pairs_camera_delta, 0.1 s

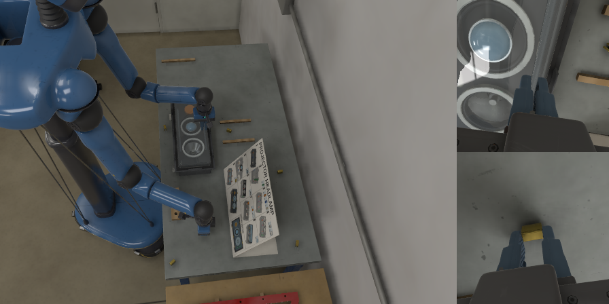R -105 334 1608, -6 51 86, 4 86 -51, 24. L -115 -120 1775, -6 52 85, 99 -7 12, 6. Base. Camera 1587, 6 -51 -86

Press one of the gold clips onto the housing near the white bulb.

R: position x=+0 y=+0 z=+0 grip=-24 | L: position x=+0 y=+0 z=+0 rotation rx=+0.1 ry=-0.2 rz=+0.1 grip=-6 | base forward=+0 left=+0 turn_left=+0.0
